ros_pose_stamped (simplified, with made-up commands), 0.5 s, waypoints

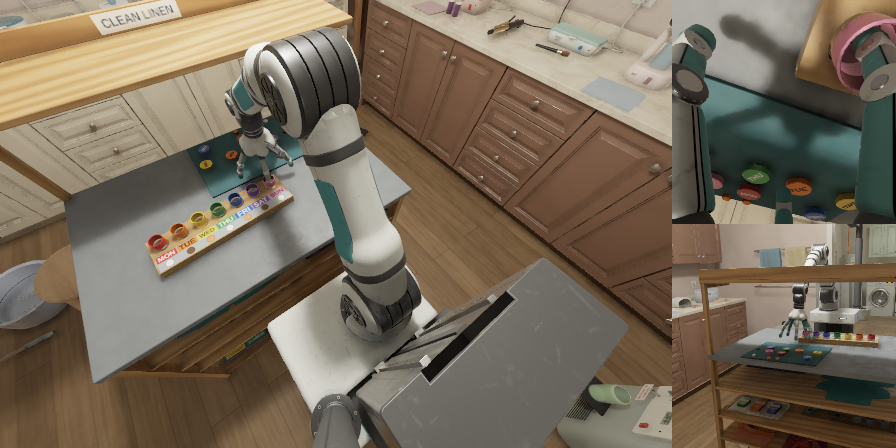R 653 -15 55, 16 -4 -99, 56 83 6, 158, tips 0 -90 147, 86 -27 147, 53 73 147, -53 73 147, -86 -28 147. Base. Camera -2 147 676, 43 -30 -85, -58 -82 0
pose: {position: {x: 0.6529, y: -0.0153, z: 0.0547}, orientation: {x: 0.295, y: 0.952, z: 0.003, w: 0.084}}
gripper: {position: 0.1581}
thumb: {thumb_x: 0.0000, thumb_y: -0.0899, thumb_z: 0.1468}
index: {index_x: 0.0857, index_y: -0.0274, index_z: 0.1469}
middle: {middle_x: 0.0533, middle_y: 0.0729, middle_z: 0.1467}
ring: {ring_x: -0.0531, ring_y: 0.0729, ring_z: 0.1467}
little: {little_x: -0.0856, little_y: -0.0280, little_z: 0.1467}
base: {forward: 0.0000, left: 0.0000, turn_left: 0.000}

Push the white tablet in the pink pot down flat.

pose: {position: {x: 0.6543, y: -0.0161, z: 0.0863}, orientation: {x: 0.295, y: 0.952, z: 0.003, w: 0.086}}
thumb: {thumb_x: 0.0000, thumb_y: -0.0896, thumb_z: 0.1470}
index: {index_x: 0.0857, index_y: -0.0284, index_z: 0.1459}
middle: {middle_x: 0.0531, middle_y: 0.0723, middle_z: 0.1468}
ring: {ring_x: -0.0531, ring_y: 0.0725, ring_z: 0.1465}
little: {little_x: -0.0858, little_y: -0.0274, little_z: 0.1462}
